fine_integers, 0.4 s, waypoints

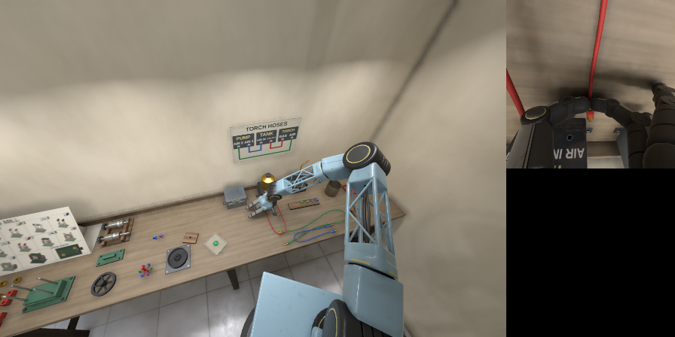R 649 323 809, 16 22 -96, -59 80 9, 0, tips 0 -13 159, 30 110 168, 0 8 161, -30 107 170. Base. Head 15 45. Camera 18 225 1829, 68 19 -71, 27 -96 0
64850,32316,80878,-8986,27667,2426,0,0,-1264,15915,3034,10987,16826,0,831,16133,-3034,10732,16984,0,0,0,2693,7850

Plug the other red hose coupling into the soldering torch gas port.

62970,31072,83521,-8985,27655,2382,0,0,-271,15219,3034,9779,17458,0,-767,15136,-3034,9739,17509,-5,0,-1,2693,7851
